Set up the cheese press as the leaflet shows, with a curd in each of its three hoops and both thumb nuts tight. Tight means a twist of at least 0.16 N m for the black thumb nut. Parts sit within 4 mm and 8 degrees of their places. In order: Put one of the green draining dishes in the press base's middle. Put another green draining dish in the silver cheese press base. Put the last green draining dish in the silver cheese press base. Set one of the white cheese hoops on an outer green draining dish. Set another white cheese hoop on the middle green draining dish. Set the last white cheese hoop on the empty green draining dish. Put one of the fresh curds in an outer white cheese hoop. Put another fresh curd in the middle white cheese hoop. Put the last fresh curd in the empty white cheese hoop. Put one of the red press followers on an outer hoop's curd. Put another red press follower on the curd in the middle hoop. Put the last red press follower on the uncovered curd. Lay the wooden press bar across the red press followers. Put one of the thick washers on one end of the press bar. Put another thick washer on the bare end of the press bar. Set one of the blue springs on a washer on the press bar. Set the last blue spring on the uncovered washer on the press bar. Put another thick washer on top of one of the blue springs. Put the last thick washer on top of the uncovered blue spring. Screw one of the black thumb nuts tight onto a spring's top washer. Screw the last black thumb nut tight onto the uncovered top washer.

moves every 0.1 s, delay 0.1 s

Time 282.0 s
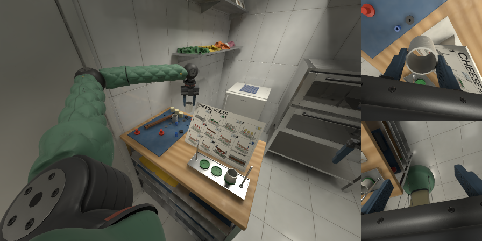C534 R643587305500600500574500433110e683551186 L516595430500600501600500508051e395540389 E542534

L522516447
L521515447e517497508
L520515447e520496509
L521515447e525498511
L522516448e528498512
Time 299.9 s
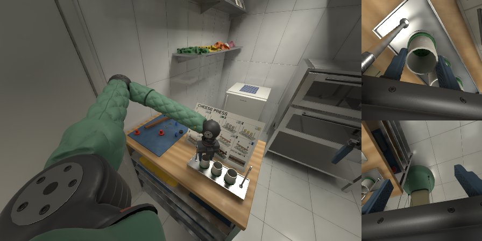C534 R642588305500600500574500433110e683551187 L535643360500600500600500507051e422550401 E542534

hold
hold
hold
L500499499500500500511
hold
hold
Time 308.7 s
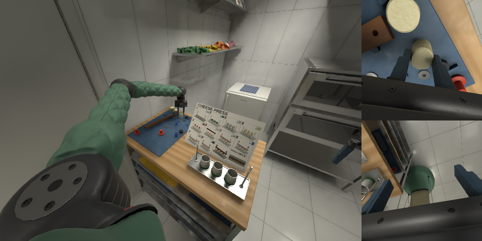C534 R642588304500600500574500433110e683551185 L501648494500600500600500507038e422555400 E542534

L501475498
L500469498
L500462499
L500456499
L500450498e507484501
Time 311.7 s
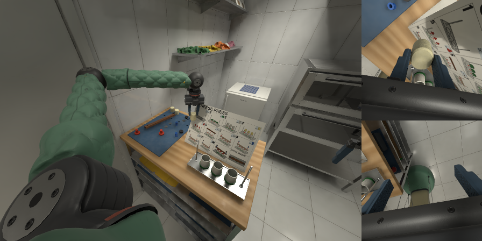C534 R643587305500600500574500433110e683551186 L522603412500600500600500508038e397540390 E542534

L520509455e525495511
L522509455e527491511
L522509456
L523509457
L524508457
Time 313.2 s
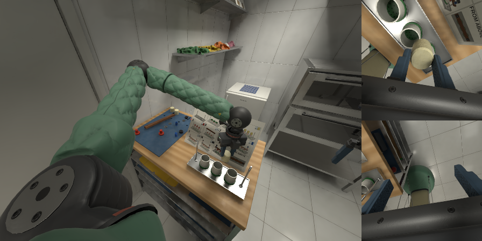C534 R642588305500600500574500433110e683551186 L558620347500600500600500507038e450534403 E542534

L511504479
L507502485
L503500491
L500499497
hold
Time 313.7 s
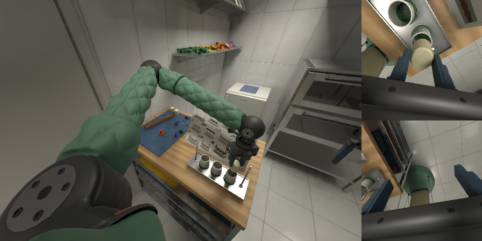C534 R642588305500600500574500433110e682551186 L565623337500600500600500507038e463534404 E542534

hold
hold
L499499500
L498500501
hold
hold
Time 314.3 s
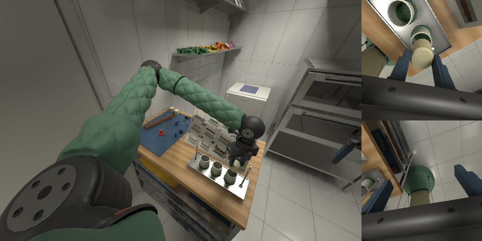C534 R642588305500600500574500433110e682551186 L565623337500600500600500507038e463535404 E542534

hold
hold
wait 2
L499506499
L499514498
L499515499e507508501
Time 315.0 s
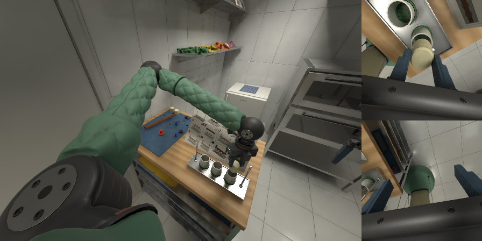C534 R642588305500600500574500433110e682551187 L565625337500600500600500507038e463535404 E542534

L499510500
L498506500
L498505499
L498505499
L499505499
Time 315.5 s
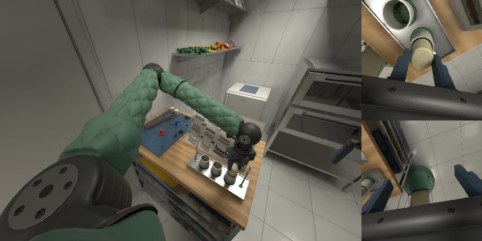C534 R642588305500600500574500433110e682551186 L564630337500600500600500507038e464538404 E542534

L499506500
L499507500
L499510499
L499513499
L499511500
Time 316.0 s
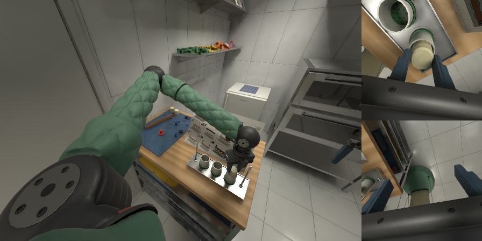C534 R642588305500600500574500433110e682551186 L565635337500600500600500507038e465541404 E542534

L498508500
L498504499
hold
hold
L499498500500500500515
hold
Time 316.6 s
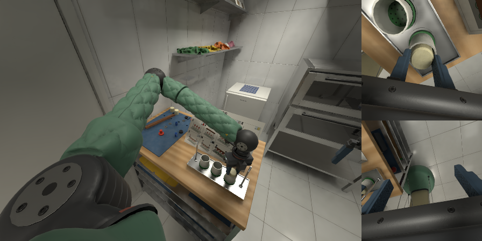C534 R642588305500600500574500433110e682551186 L564639337500600500600500507038e466543405 E542534

hold
hold
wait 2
L498486500e500492499
L496472503e494485498
L490464514e477483499
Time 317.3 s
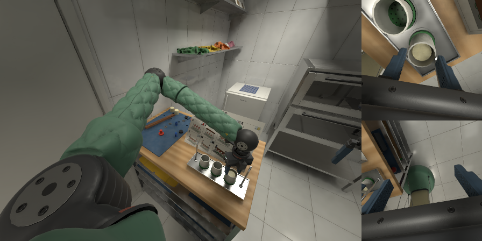C534 R642588305500600500574500433110e682551186 L564637337500600500600500507053e466542404 E542534

L481466526e462487499
L474474538e452494498
L471485543e450500497
L470491546
L470491547
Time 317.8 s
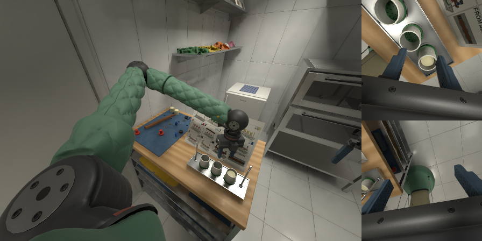C534 R642588305500600500574500433110e683551187 L555623352500600500600500507053e444535403 E542534

L470491545
L469490545e456505491
L469490546e459504490
L470490546e464503489
L470491546
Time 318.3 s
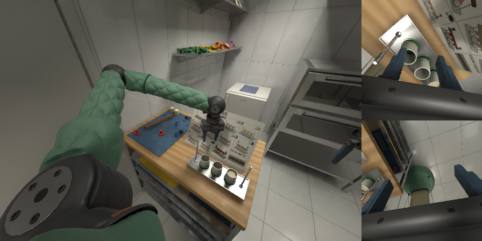C534 R642588305500600500574500433110e683551186 L540619376500600499600500507053e417539398 E542534

L472490545
L473489545
L473490546e481502492
L475490546
L476489548
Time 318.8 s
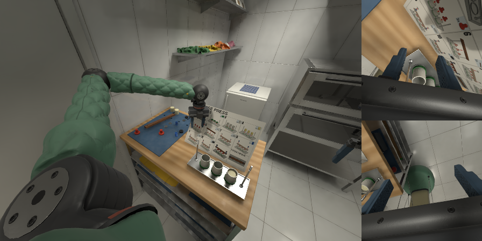C534 R643587305500600500574500433110e683551186 L525613401500600499600500507053e399541391 E542534

L477490548
L479490548
L480490549e500497500
L481490549
L482489550
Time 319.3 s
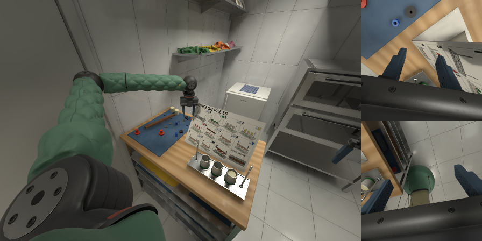C534 R643588305500600500574500433110e683551186 L513609428500600499600500507053e393543388 E542534

L483490551
L485489550
L487489550
L487489551e522492510
L487490551
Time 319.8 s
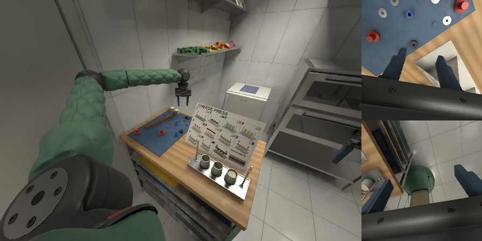C534 R643588305500600500574500433110e683551186 L504605455500600499600500507053e395542389 E542534

L487489551
L487490550
L487489552
L488490551
L488494551e544496516
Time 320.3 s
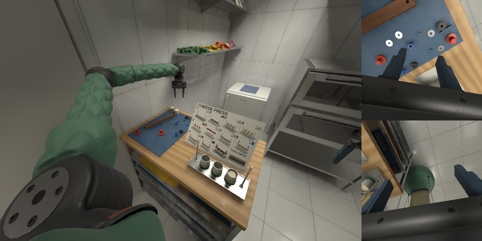C534 R643587305500600500574500433110e683551186 L497600483500600499600500507053e406540394 E542534

L488502549e547499516
L489518542
L493534530
L496547516
L499552505
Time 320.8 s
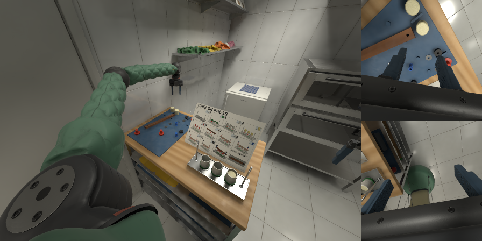C534 R643588304500600500574500433110e683551185 L491607507500600499600500507053e422542399 E542534

L500551499
L500548497
L500538497
L501525498e520512504
L501511498e519507505
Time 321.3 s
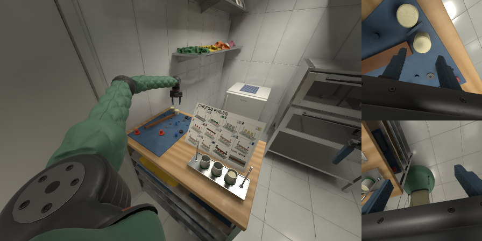C534 R643588304500600500574500433110e683551185 L491633508500600500600500507053e426552401 E542534

hold
hold
hold
hold
hold
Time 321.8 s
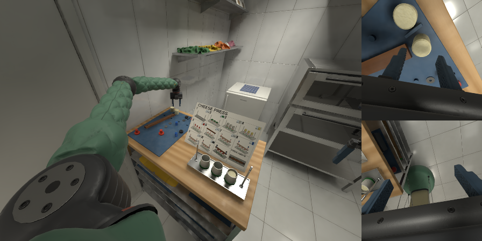C534 R642587304500600500574500433110e683551185 L491636508500600500600500507053e426552401 E542534

L501497497
hold
L501497497
hold
hold
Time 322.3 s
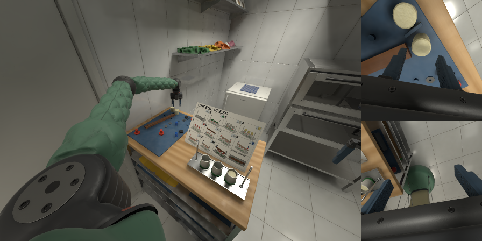C534 R643587304500600500574500433110e683551185 L491636508500600500600500507053e426552401 E542534

hold
L499507498
L499516497
L499523497
L499523497500500500492
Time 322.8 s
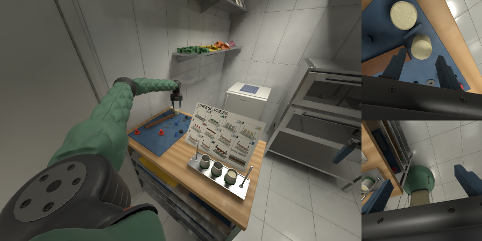C534 R643587304500600500574500433110e683551185 L491641508500600500600500507053e427554401 E542534

L499518497
L500511498
hold
L500499498
hold
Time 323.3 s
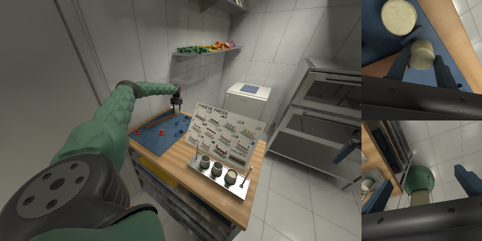C534 R643587304500600500574500433110e683551185 L491649507500600500600500507045e428558401 E542534

hold
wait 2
L500498498501500500497
L500498498501500500496
hold
hold
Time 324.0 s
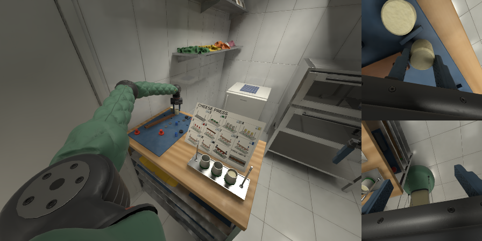C534 R642587304500600500574500433110e683551185 L491649507500600500600500507042e428557401 E542534

hold
hold
L499497498500500500497
L499497498500500500496
hold
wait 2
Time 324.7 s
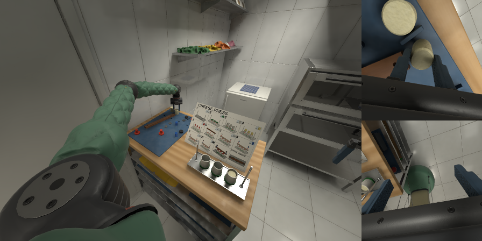C534 R643587304500600500574500433110e683551185 L491649507500600500600500507038e428557401 E542534

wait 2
L500492498
L500487498
L500481499
L500476498
L500469496
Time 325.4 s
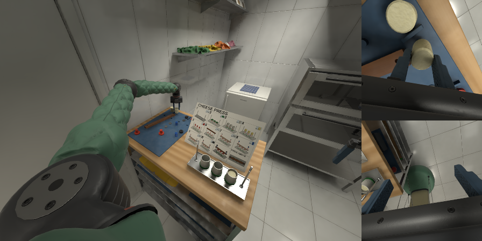C534 R643587304500600500574500433110e683551185 L491644508500600500600500507038e427556401 E542534

L501464493
L503461485
L505460475e490485497
L505469464e484486495
L507478457
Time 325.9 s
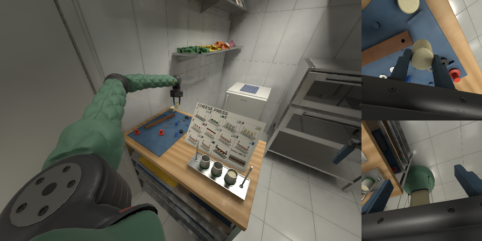C534 R642588304500600500574500433110e683551185 L492627500500600501600500507038e418549399 E542534

L508488452
L509492451
L509496451
L510496451
L510496450
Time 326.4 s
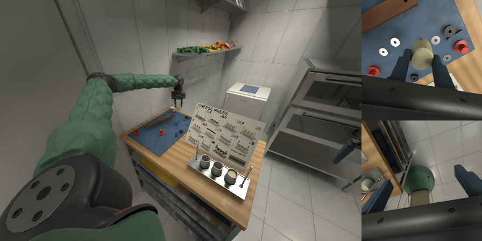C534 R643587305500600500574500433110e683551186 L497622476500600501600500507038e403546393 E542534

L509495449e490498495
L509495450
L510495449
L511496449
L512496452
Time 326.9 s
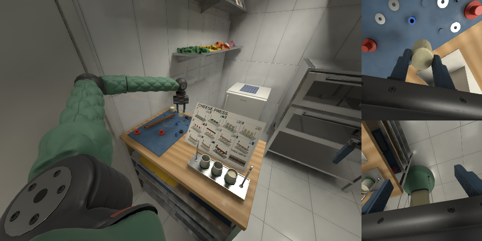C534 R643587305500600500574500433110e683551186 L502620451500600501600500508038e393546388 E542534

L513495452
L514495451
L515495451e506496503
L516495452e510494505
L518495452
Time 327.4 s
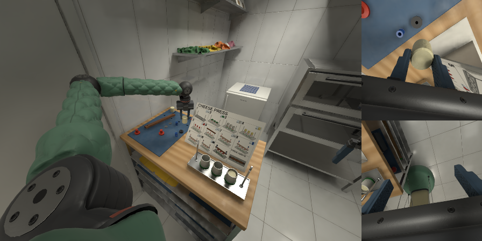C534 R643587305500600500574500433110e683551186 L509618426500600501600500507038e389547386 E542534

L519495453
L520495455
L521496454
L521496456e522491511
L522495455e526489512
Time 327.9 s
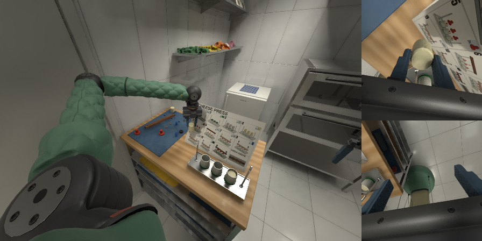C534 R643588305500600500574500433110e683551186 L519617403500600501600500507038e393545388 E542534

L524494455
L525495456
L525495457
L524495457e537490514
L524495457e539489514
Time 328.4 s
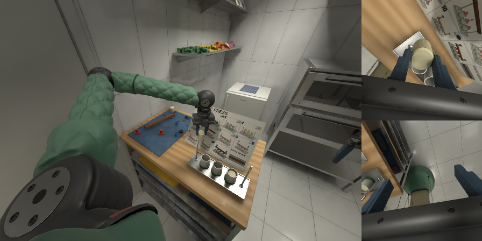C534 R643587305500600500574500433110e683551187 L532615381500600501600500507038e406540394 E542534

L525495455e542489514
L524496457e544491512
L525496457e547491511
L523497458e548492509
L521501461e546494508
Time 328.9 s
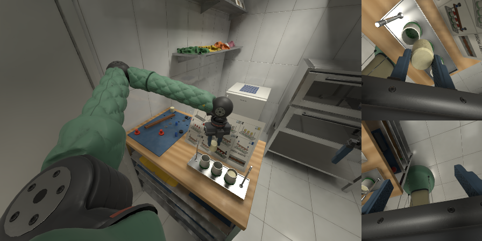C534 R642588305500600500574500433110e683551187 L545614358500600500600500507038e426535400 E542534

L515510473
L509518483
L503519492
L499516497
L498508499
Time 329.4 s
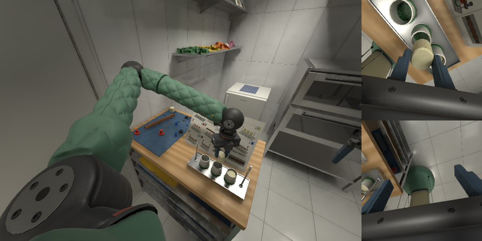C534 R642588305500600500574500433110e682551187 L550621348500600500600500507038e441535403 E542534

hold
hold
hold
hold
L500499500
L499500501
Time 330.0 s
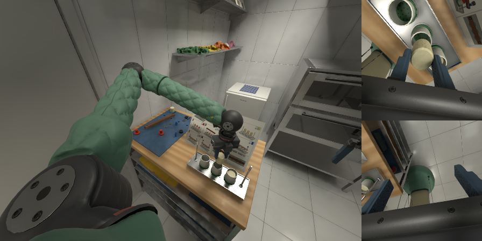C534 R642587305500600500574500433110e683551187 L550623348500600500600500507038e441537403 E542534

hold
hold
hold
L499498499
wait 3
L499506499
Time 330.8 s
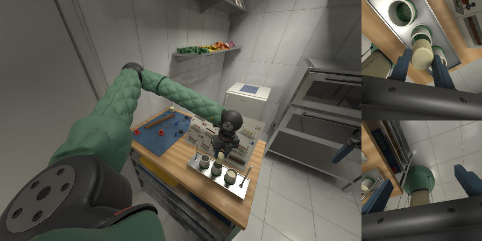C534 R642587305500600500574500433110e683551187 L550623348500600500600500507038e441537403 E542534

L498513498
L498515498e507507502
L499511499
L499507499
L499505499
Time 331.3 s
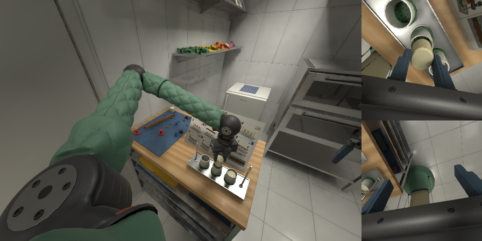C534 R642588305500600500574500433110e683551186 L550629348500600500600500507038e442539403 E542534

L499504499
L499504499
L499506499
L499507500
L499510500
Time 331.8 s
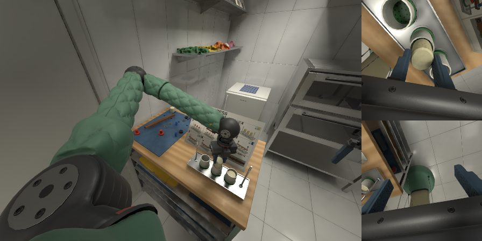C534 R642588305500600500574500433110e683551186 L550632348500600500600500507038e443541404 E542534

L499513499
L499512499
L499508499
hold
hold
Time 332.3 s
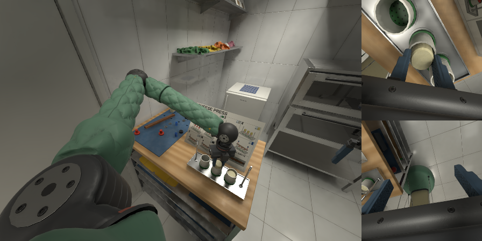C534 R642588305500600500574500433110e683551186 L550638348500600500600500507038e444545404 E542534

hold
L500499500500500500515
Le504498501
L499499499
hold
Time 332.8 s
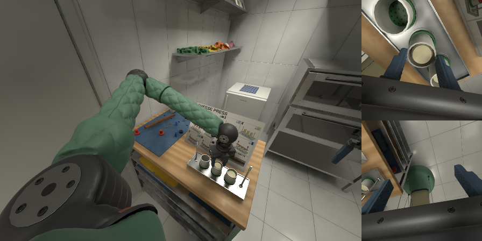C534 R642588305500600500574500433110e683551186 L550639348500600500600500507053e444545404 E542534

L499499499
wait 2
L499485499
L499470499
L499456499e495480497
L499448500e494477496
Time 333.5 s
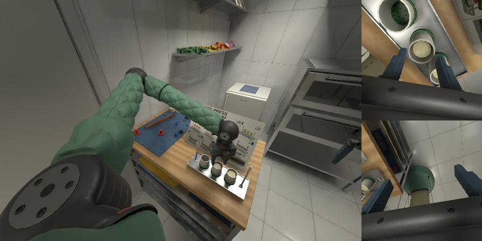C534 R642588305500600500574500433110e683551186 L550633348500600500600500507053e443542404 E542534

L497445502e490476495
L494445508e485479494
L486458521e473488493
L479470534
L473488542
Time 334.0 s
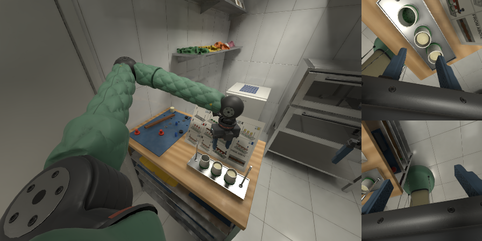C534 R642588305500600500574500433110e682551187 L547607353500600500600500507053e432530401 E542534

L470500546
L470508547e460516491
L471509546e466512490
L471509546
L471509545
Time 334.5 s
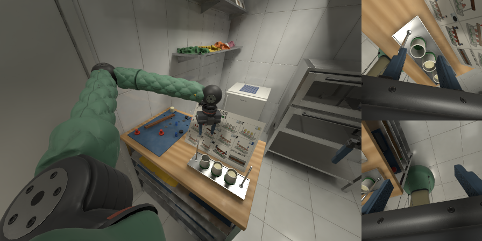C534 R643588305500600500574500433110e683551186 L533607376500600500600500507053e409537395 E542534

L471509545
L471509546e479511491
L472509546e483509492
L473509546e486507493
L474509546e491507495
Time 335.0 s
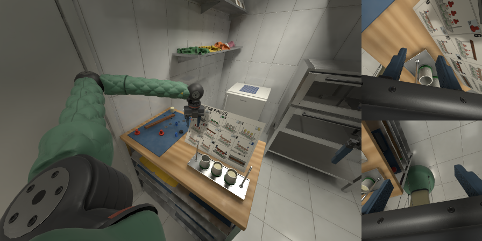C534 R643588305500600500574500433110e683551186 L518613401500600499600500507053e393544388 E542534

L476507546e494506497
L477508546e498503499
L477509548
L478508549
L480508549
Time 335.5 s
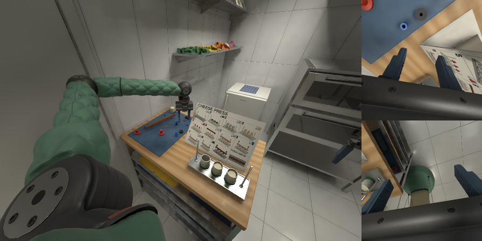C534 R643588305500600500574500433110e683551186 L505618426500600500600500507053e386547384 E542534

L483508549
L483509550
L485508550e519497511
L486508551e523496513
L487507552e527497515
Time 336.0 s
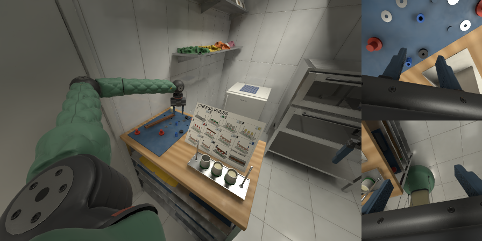C534 R643587305500600500574500433110e683551186 L496623453500600499600500507053e389548386 E542534

L487508551e530499516
L488507551
L488508552
L489508551
L489508551
